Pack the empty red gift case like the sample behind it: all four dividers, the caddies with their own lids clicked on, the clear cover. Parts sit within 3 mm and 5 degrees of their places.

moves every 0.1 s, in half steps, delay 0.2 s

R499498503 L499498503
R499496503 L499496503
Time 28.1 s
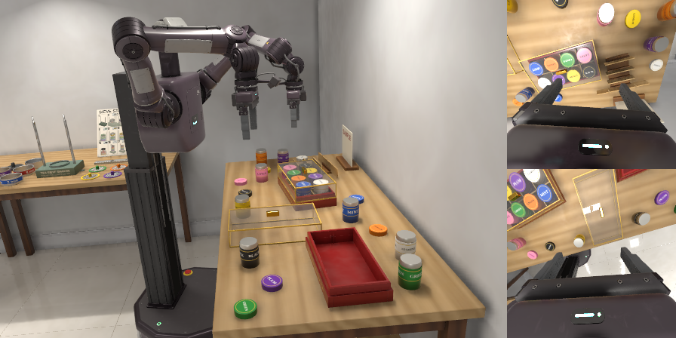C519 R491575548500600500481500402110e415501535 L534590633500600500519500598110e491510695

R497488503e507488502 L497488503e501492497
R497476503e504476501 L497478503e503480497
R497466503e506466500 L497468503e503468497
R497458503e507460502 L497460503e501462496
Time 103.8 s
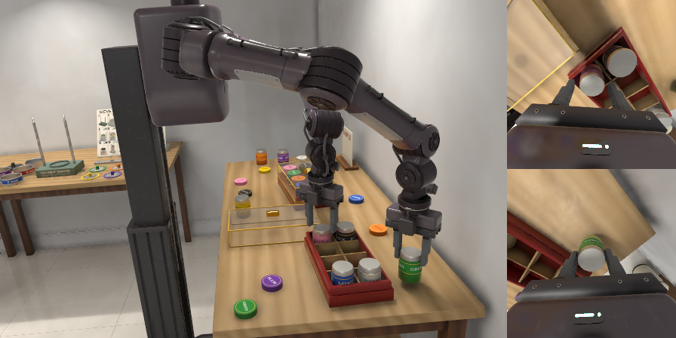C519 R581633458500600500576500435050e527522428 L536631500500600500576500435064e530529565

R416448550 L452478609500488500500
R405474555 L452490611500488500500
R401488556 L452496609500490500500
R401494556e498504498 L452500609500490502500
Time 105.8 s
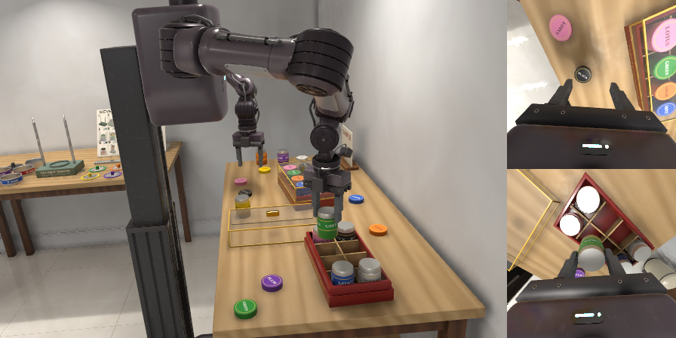C519 R537618483500600500576500435050e523515419 L486624618500600500595500470072e441505648

L457540597502490500500e487498495
L467554576500492500500e515510507
L480558544e546512518
L492546519e550510517
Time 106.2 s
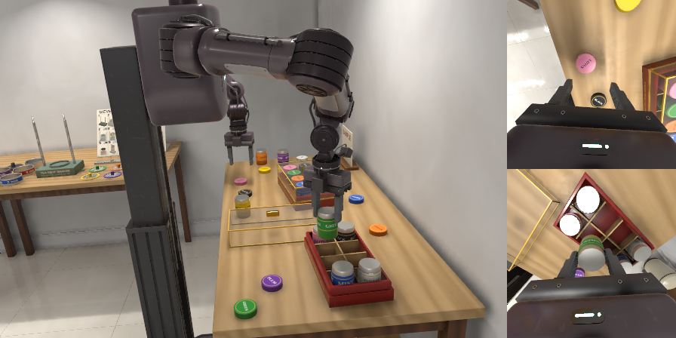C519 R537618483500600500576500435050e523515419 L477631640500600500598500478072e431501645

L494520503e529504509
hold
hold
L498498498
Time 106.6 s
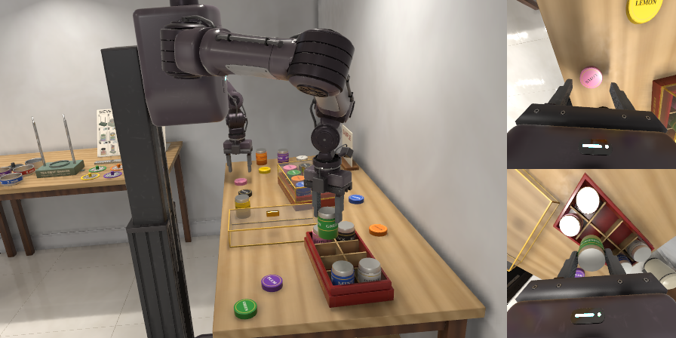C519 R538618484500600500576500435050e523515419 L476639644500600500598500479072e439503648

hold
hold
R500500500 L502500496
hold
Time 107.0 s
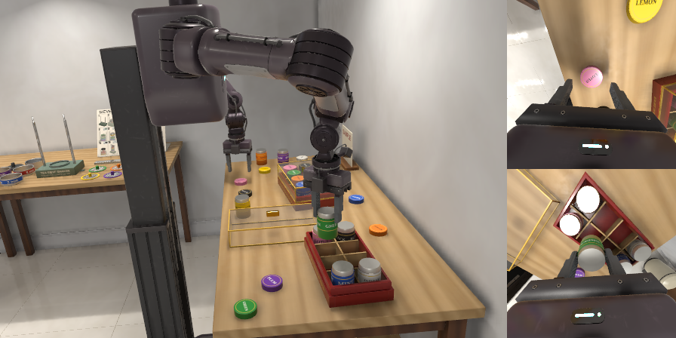C519 R537618483500600500576500435050e523515419 L475639644500600500598500479072e439503648

hold
hold
R498528496 L496510498
R498556496 L496524498e537508508
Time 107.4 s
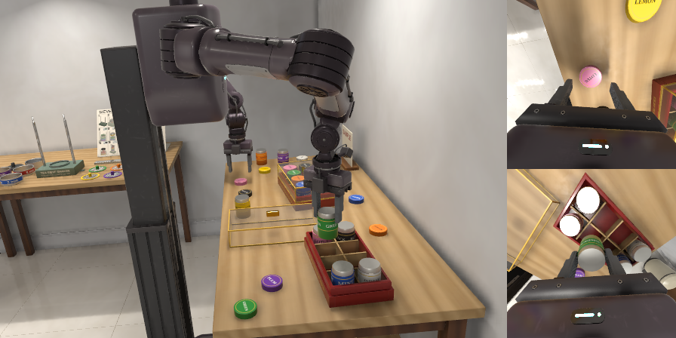C519 R537618484500600500576500435050e523515419 L476639644500600500598500479072e439503648

R500570498 L498530498e551510511
R500570500 L498530498e547512510
R498556498 L498526498
R496540498 L496524498
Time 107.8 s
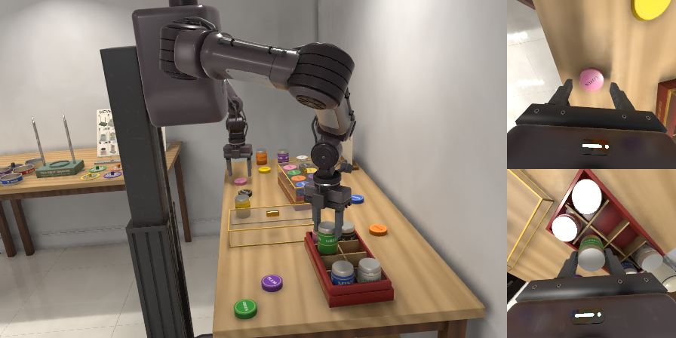C519 R537630483500600500576500435050e524520421 L475644644500600500598500479072e445505649

R496522498 L496522498
R498508498502500500514 L498520498502500500460
L498512498502500500460
L498502496500500500460
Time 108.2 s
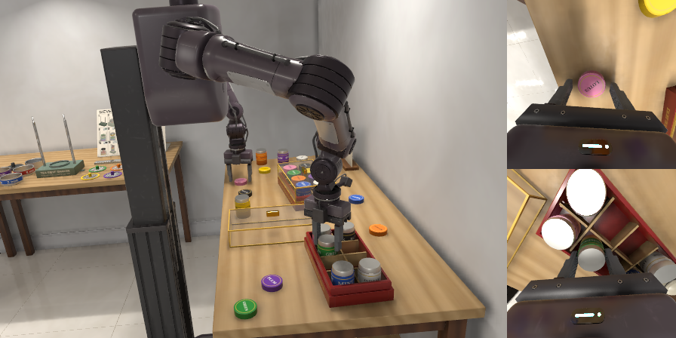C519 R537638484500600500576500435050e524526424 L475650644500600500598500479072e452508650

hold
L498498498500500500460
L500498498500500500490
R498494498 L500494496500500500490
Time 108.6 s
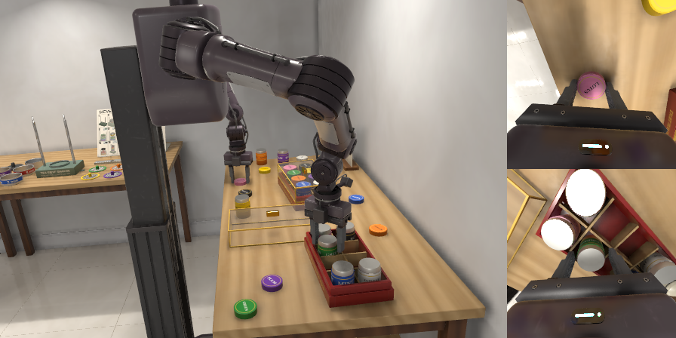C519 R537638484500600500576500435064e524526423 L475651644500600500598500479053e454509650

R500470496e498498500 L506472483500496500490e488484499
R508446495500498500508e503466492 L513452465500492500500e476472498
R541450486500484500500 L524452431500486500500
R578466476500472500500 L541464402500480498500
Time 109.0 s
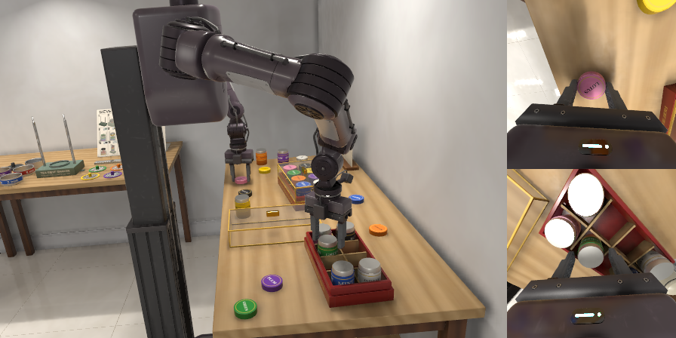C519 R538634483500600500576500435064e523525422 L476647642500600500598500481053e452507650

R598482472500466500500 L548474391500478500500
R604490472500464500500 L550480389500478500500
R604492472500462500500e521482532 L547482387500476500500
R598492472500464500500e524484540 L544482389500476500500
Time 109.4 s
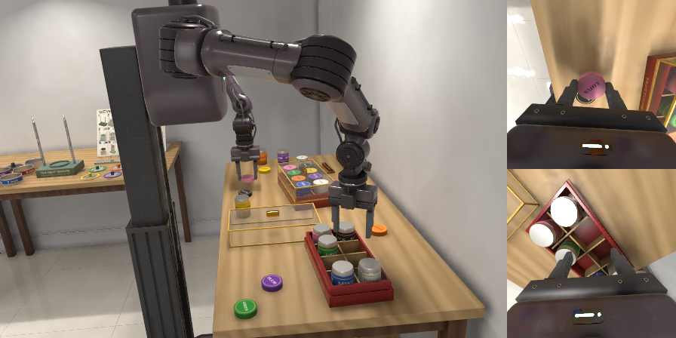C519 R555627479500600500588500453072e525517423 L485640621500600500600500496053e453507650

R580492476500470498500e522492538 L544480389500476500500
R559494482500478498500e515498531 L543480387500476500500
R531496489500488498500e508496519 L543482387500476500500
Re505500510 L546482389500476500500
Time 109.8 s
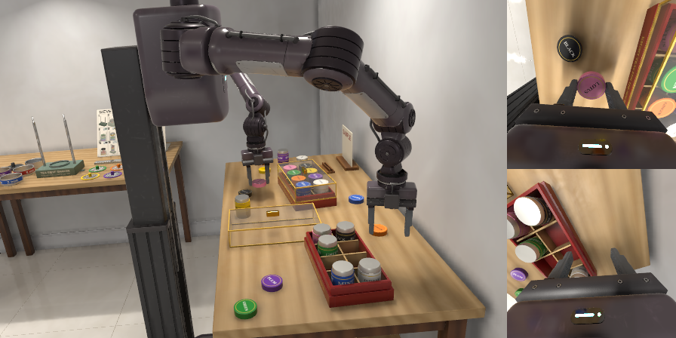C519 R575626474500600500597500476072e530514430 L496636596500600500599500514053e467516650

L546482389500476502500
L545482387500476500500
L545480387500476500500e606544415
L546482389500476500500e597536406
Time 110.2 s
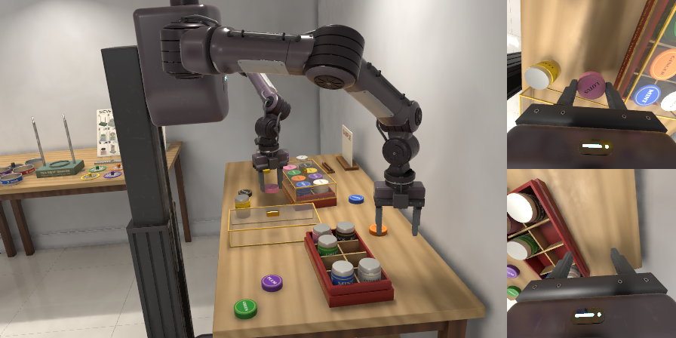C519 R578626473500600500598500479072e531514432 L506632572500600500595500531053e490529640

L544482389500476500500e591522399
L543480387500476500500e594494388
L545480387500476500500e593466379
L546482389500476500500e577456378
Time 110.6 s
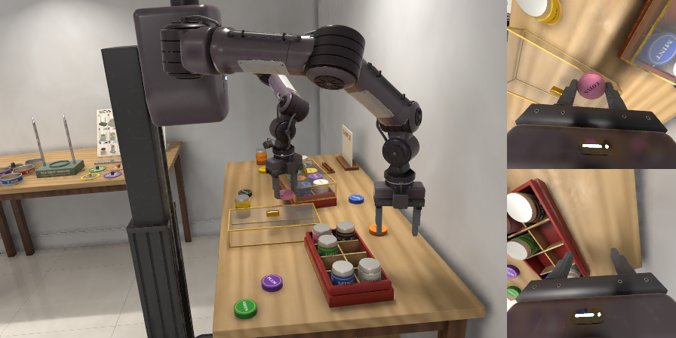C519 R578626473500600500598500479072e531514432 L517628547500600500588500548053e512537620

L544482389500476500500e555464382
L544480389498476500500e539466384
L544480391498476498500e524478391
L544480393500476498500e510492397
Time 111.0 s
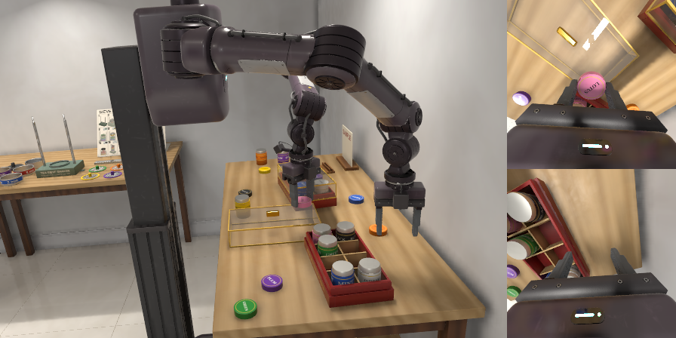C519 R578626472500600500598500479072e531514432 L527625523499600501578500563053e529529593

L536484410500480500500e501498409
L526488433498486500500
L515492464498492498500
hold
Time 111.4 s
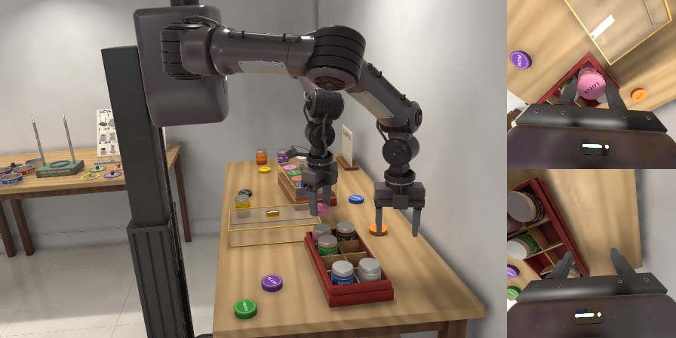C519 R578626472500600500598500479072e531514432 L536621501499600501566500575053e532526570

hold
hold
hold
hold
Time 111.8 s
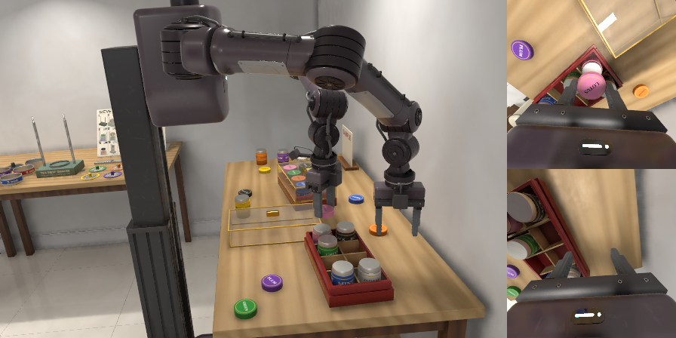C519 R578626473500600500598500479072e531514432 L538621498500600500565500576053e532526566

L496500502
hold
L496498504
hold
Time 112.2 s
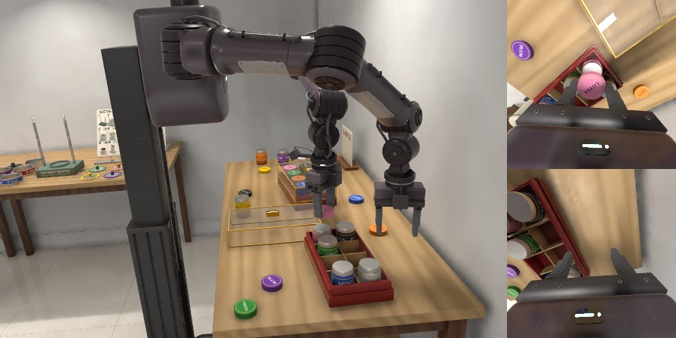C519 R578626472500600500598500479072e531514432 L538621498500600500565500576053e531526566

R498498502
hold
L496510504500502500500
L493530507
L491544509500502500500
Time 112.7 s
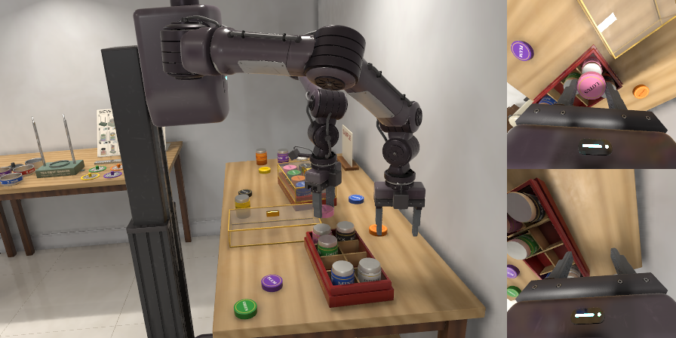C519 R578626472500600500598500479072e531514432 L538621498500600500565500576053e532526567

L491546509
L494540505
L496534502
L498522502
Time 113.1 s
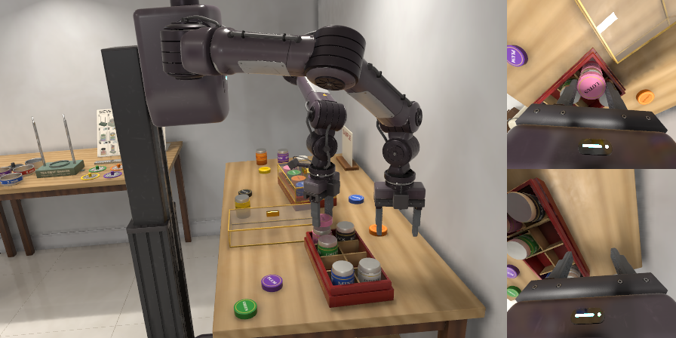C519 R578626472500600500598500479072e531514432 L536629499500600500566500575053e530531566

L498510502
L498506502
L496510502
L498514502
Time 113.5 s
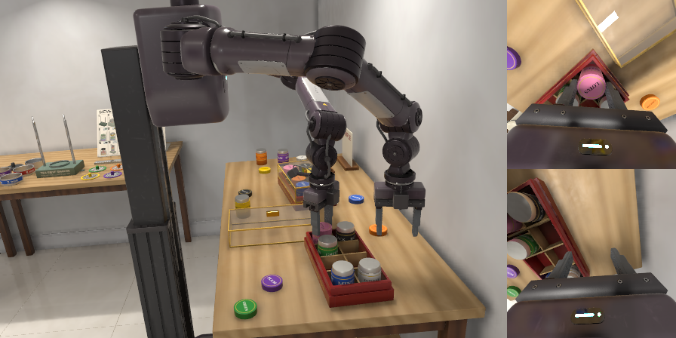C519 R578626472500600500598500479072e531514432 L536634499500600500566500575053e529533566

hold
L498514502
hold
hold
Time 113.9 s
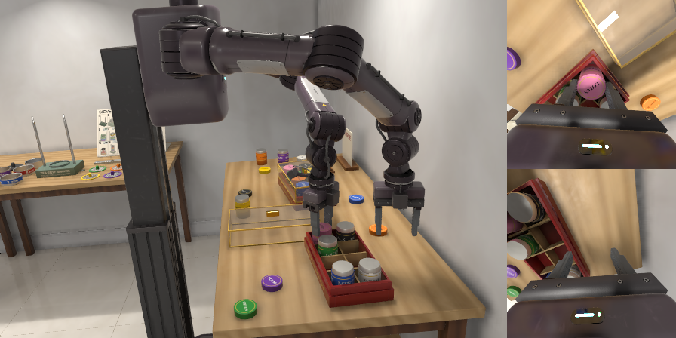C519 R578626473500600500598500479072e531514432 L536635500500600500566500575053e529534565

hold
L498498502
hold
hold
hold
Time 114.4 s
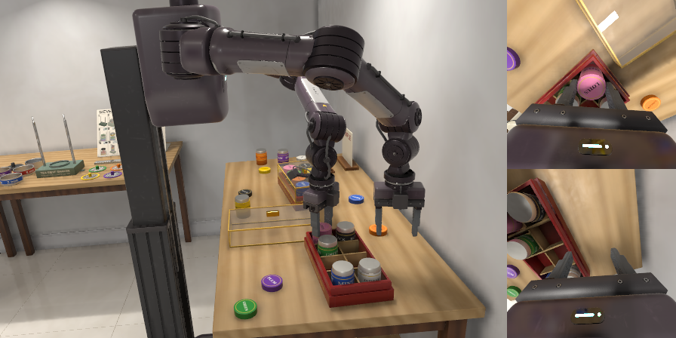C519 R578626473500600500598500479072e531514432 L536635500500600500566500575053e529534565

L496500502500500500510
hold
hold
hold
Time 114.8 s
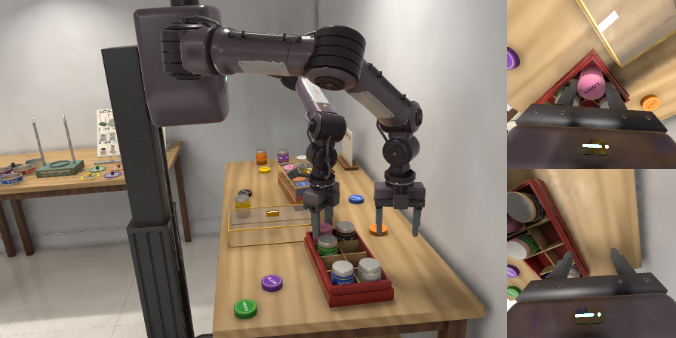C519 R578626472500600500598500479072e531514432 L537635499500600500566500575053e529534565

L498496500
R500500518 L498472504
R506502540 L499444510500502498509
R510504561 L512444545500506498500
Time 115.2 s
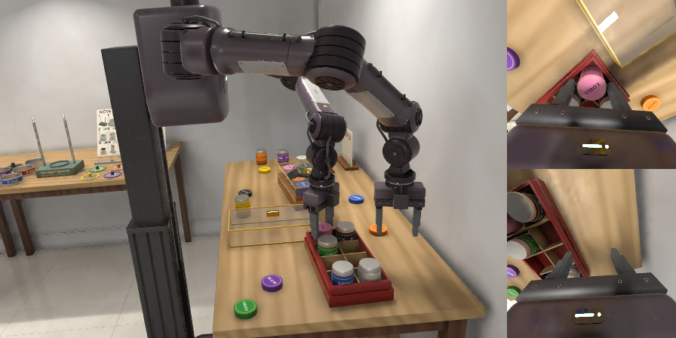C519 R578626472500600500598500479072e531514432 L536635499500600501566500575063e529534565

R513506575 L527462588500512500500
R513504571 L535478613498516502500e507466598
R509504553 L536492619498518502500
R505500528 L535498617500518500500
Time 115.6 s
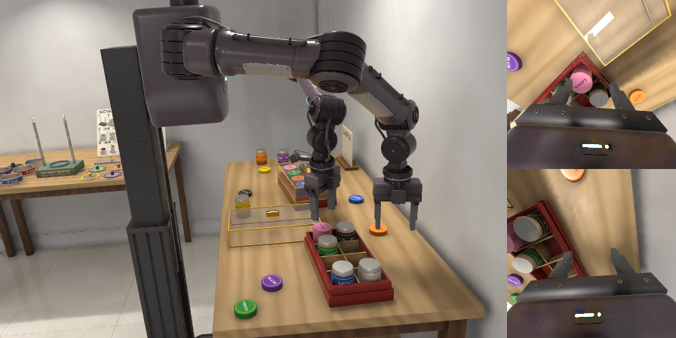C519 R580627484500600500598500479072e534517442 L539625509501600501570499572072e532528577

L533500615502516500500
L535498613502516500500e478474583
L535498617500518500500e475472575
L537498617500518500500e471472571
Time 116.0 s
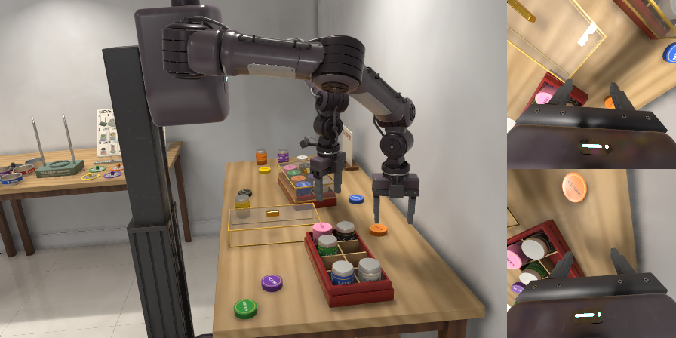C519 R582628492500600500598500479072e535518448 L548624535500600500578500562072e529522598

L535500617500516500500
L535500617500516500500
L535498617500516500500
L537498617502518498500e472482539
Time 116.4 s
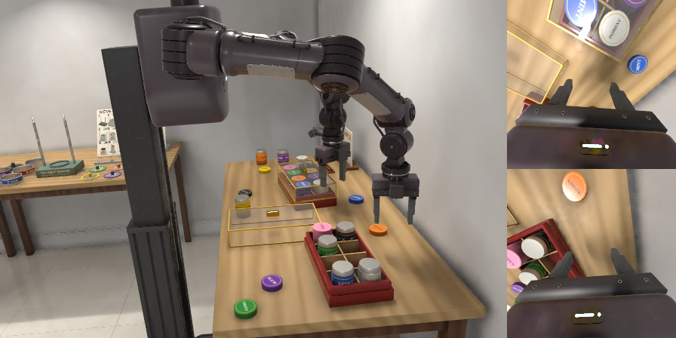C519 R582628491500600500598500479072e535518448 L556624561500600500586500551072e523516615

L537498615502518498500e480480526
L535498615500516500500
L535498615500516500500
L537498615502518500500
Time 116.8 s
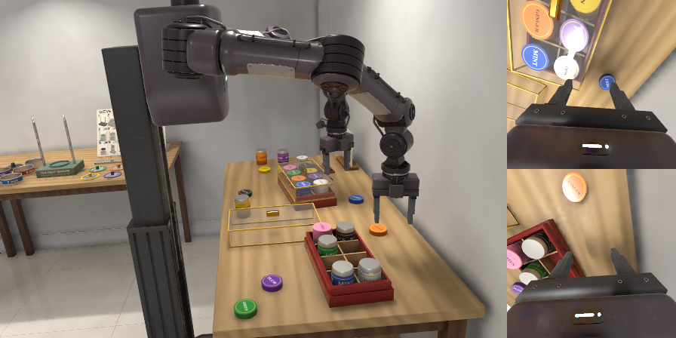C519 R582628492500600500598500479072e535518448 L565624587500600500592500539072e516512625

L535500611502518500500
L527512590500514500500
L518528561500510498500
L509524529e511532487
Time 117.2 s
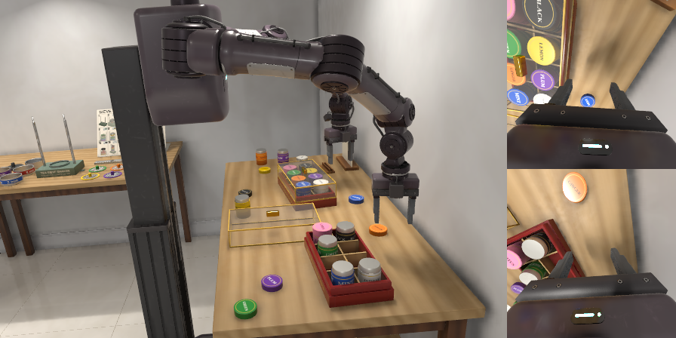C519 R582628492500600500598500479072e535518448 L573624613500600500596500527072e513512628

Le507516491
L496498498502500500500
R496498498
hold
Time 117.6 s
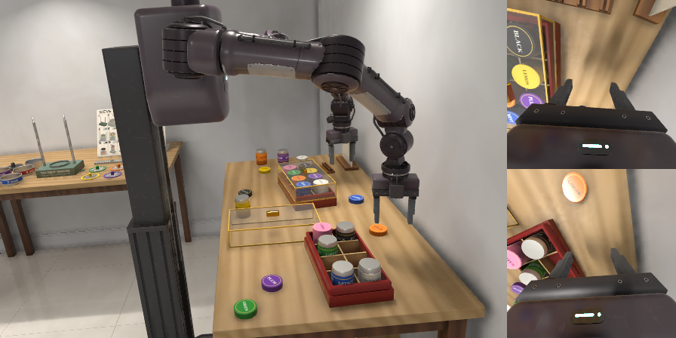C519 R582628492500600500598500479072e535518448 L576629622500600500597500523072e514516626

hold
hold
L496498496
hold
hold
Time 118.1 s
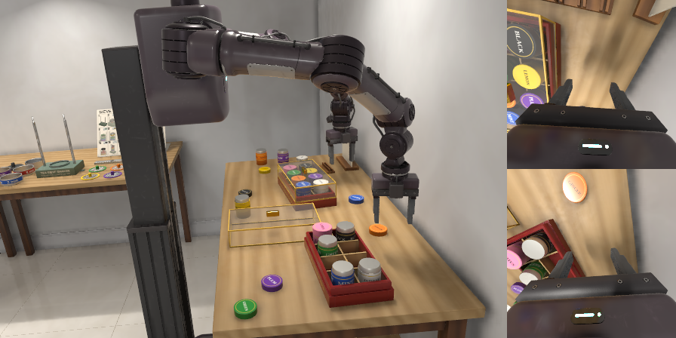C519 R582628492500600500598500479072e535518448 L576629622500600500597500522072e514515626

hold
B500504502
B501513506
B501524511
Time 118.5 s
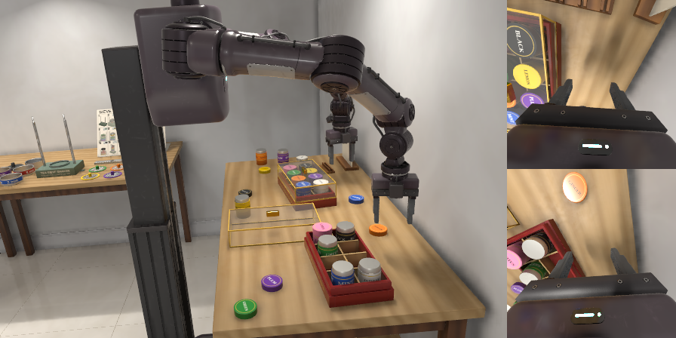C519 R582628492500600500598500479072e535518448 L576629621500600500597500523072e514515626

B501533517
B502541521
B502548524
B502553525
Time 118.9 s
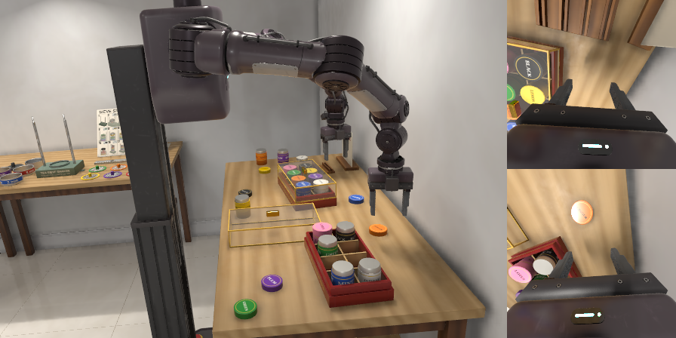C519 R583628508500600501599500483072e537518460 L572629637500600501596500526072e511515638

B502554526
B502553527
B501552526
B501548524
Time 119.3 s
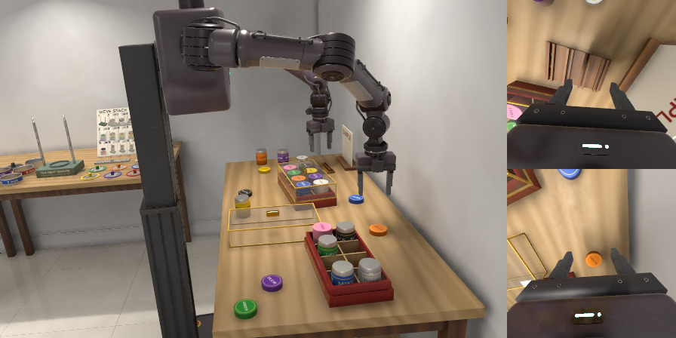C519 R583628544500600500600500491072e542518490 L562629671500600500594500534072e501515665

B502541520
L498496494 B502533517
B501525512
B500515507
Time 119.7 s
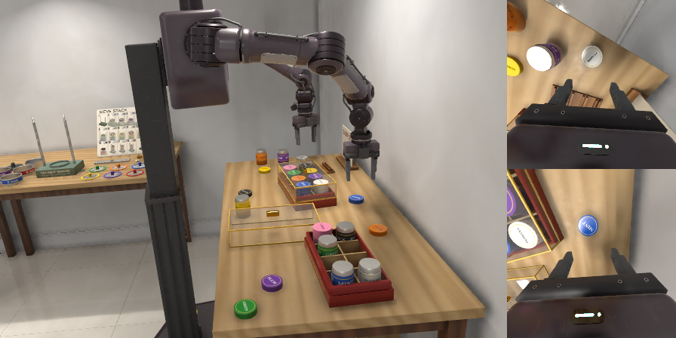C519 R581628574500600500600500498072e543518519 L550629700500600500591500541072e490515691

hold
hold
hold
hold
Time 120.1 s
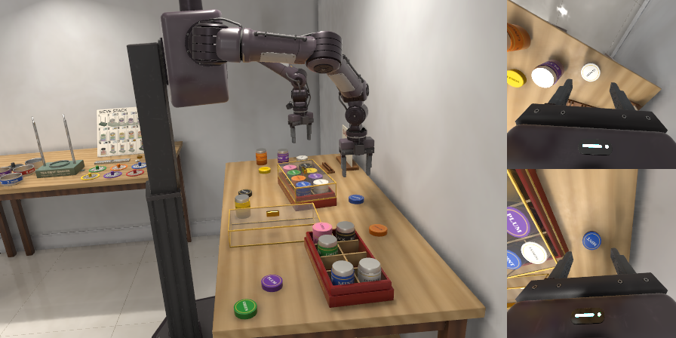C519 R580628581500600500600500500072e543518528 L547629707500600500591500542072e486515699

hold
hold
hold
hold
